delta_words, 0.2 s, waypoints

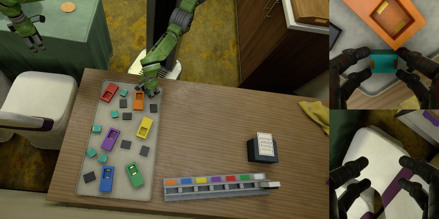R -526 785 628, 0 100 0, 48 0 -88, 42, tips 18 -29 147, 18 29 147, -18 29 147, -18 -29 147. L 8 956 495, 0 100 0, -66 0 75, 38, tips 18 27 147, 18 -27 147, -18 -26 147, -18 26 146. Base. Camera 981, 9 92 37, 100 -10 0

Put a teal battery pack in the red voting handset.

R down 1 near 1 close 1t500500500i500501500m500501500r500499500 L right 0 tipaway 0 close 16t500496498i500508498m500507498r500493498
